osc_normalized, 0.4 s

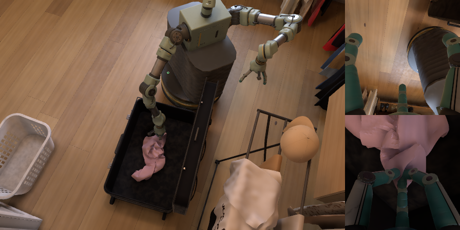R 368 -466 149, 18 -7 -98, -92 34 -19, 0, tips 0 -14 144, 5 2 145, -5 2 144. L 448 121 765, 0 0 -100, 0 -100 0, 142, tips 0 82 147, 71 -41 147, -71 -41 147. Camera 1052 -716 2157, -37 19 -91, 41 91 2

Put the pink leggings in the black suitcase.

[-0.069, 0.058, -0.185, 0.011, 0.020, -0.027, 0.92, 0.000, 0.000, 0.000, 0.000, 0.000, 0.000, 0.000, 0.000, 0.000, 0.000, 0.000, 0.000, 0.000, 0.000, 0.000, -1.00, 0.000, 0.000, 0.000, 0.000, 0.000, 0.000, 0.000, 0.000, 0.000]
